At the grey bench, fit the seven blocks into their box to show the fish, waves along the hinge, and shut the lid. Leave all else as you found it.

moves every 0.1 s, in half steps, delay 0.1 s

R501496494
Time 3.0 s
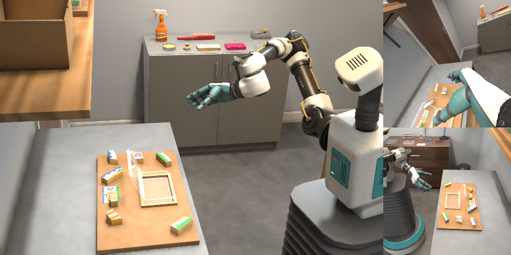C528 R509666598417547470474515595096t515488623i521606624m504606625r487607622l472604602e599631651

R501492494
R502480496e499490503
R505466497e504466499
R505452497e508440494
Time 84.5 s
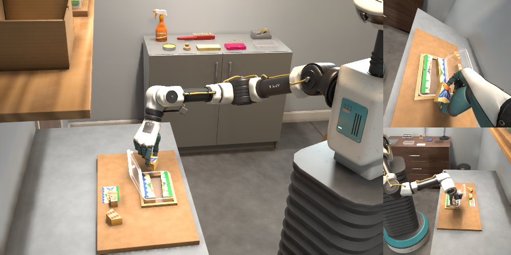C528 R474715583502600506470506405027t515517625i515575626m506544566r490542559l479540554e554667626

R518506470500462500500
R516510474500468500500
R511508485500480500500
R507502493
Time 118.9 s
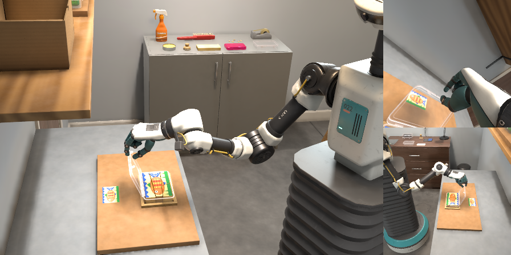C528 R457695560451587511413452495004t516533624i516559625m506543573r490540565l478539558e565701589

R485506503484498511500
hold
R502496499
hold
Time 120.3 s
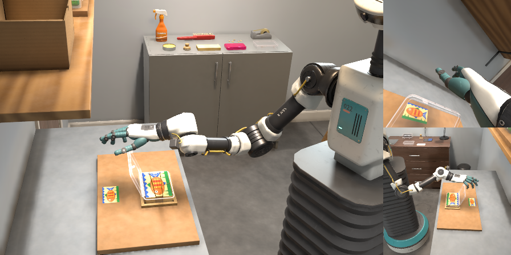C528 R452696561444583500417444500034t569586588i523637604m502633619r483610619l463575606e566699595

Rt500498502i499492509m501492506r501504497l500514490
Rt498485511i492462526m499455520r501474515l502498502
Rt488472514i490430527m500413500r504432510l507462513
Rt475461508i494425516m502410463r506409475l516427496
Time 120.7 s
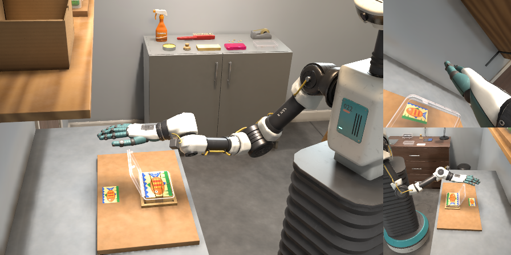C528 R452696561444583500417444500019t560597580i523630611m504633618r483632609l459617591e566699595

Rt467459495i499446501m503445453r506433450l517432466
Rm502484469l505462460
Rt485483494l505492473
Rt494494497i501494498m500499494r500499493l503500493
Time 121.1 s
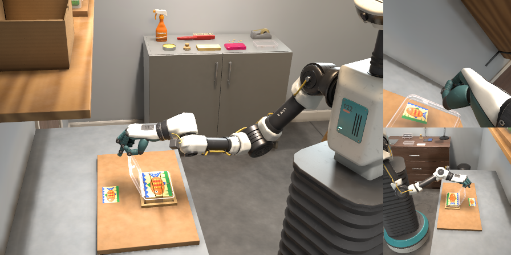C528 R452696561444583500417444500000t528551584i516554626m506544580r490540573l475538570e566700595

R503500498t497497499i500498499m500500495r500500496l501501496
R503518498t499498499i500498499
R504538499i500498500
R511544502i500499500
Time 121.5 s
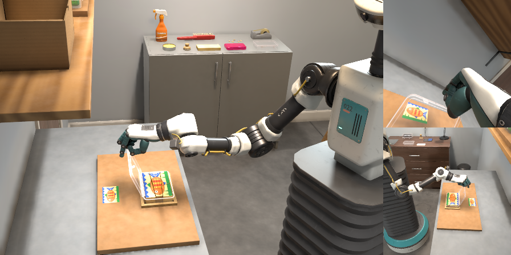C528 R452697561444583500417444500000t521545581i517549625m506544574r490540566l477539561e566700595

R521534502499502503500
R537514504
R551496507499500503500
R560484510
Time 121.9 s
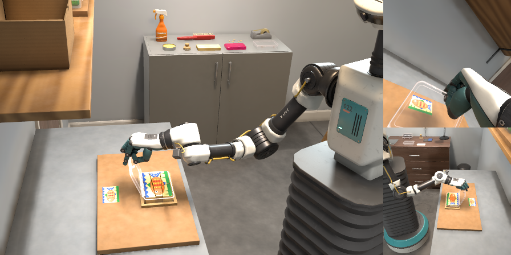C528 R455704561443582500418443500000t521544580i517548625m506544574r490540566l477539560e572702596

R563484510499500503500
R562490509501500504500
R562496509
R562504509501500504500
